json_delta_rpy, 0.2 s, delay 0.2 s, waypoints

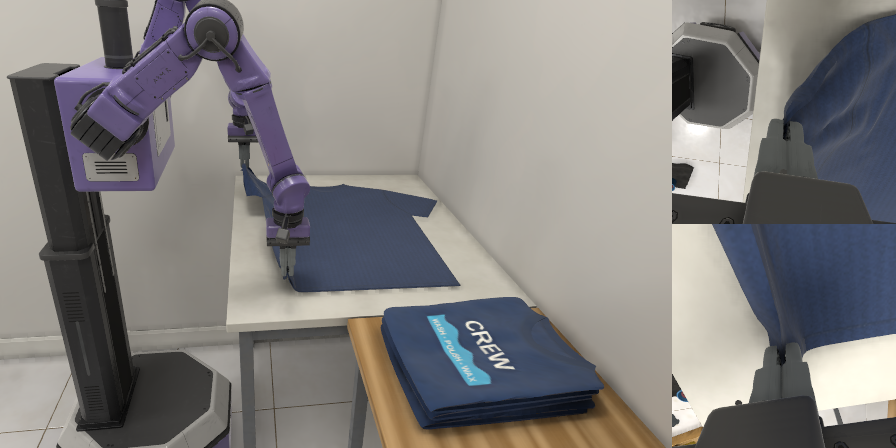R 420 -256 57, 0 0 -100, 100 -1 0, 5. L 321 254 142, 0 0 -100, 100 0 0, 4. Base. Camera 347 -1206 638, 17 88 -44, 99 -16 6

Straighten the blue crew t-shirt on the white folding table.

{"right": {"position": {"x": 23.8, "y": 0.3, "z": 15.7}, "rotation": {"roll": 0.1, "pitch": 0.3, "yaw": -0.2}, "grip": 0.07}, "left": {"position": {"x": 63.5, "y": -1.1, "z": 37.0}, "rotation": {"roll": -0.2, "pitch": 0.2, "yaw": -0.4}, "grip": 0.00}, "base": {"forward": 0.1, "left": 0.0, "turn_left": 0.0}}
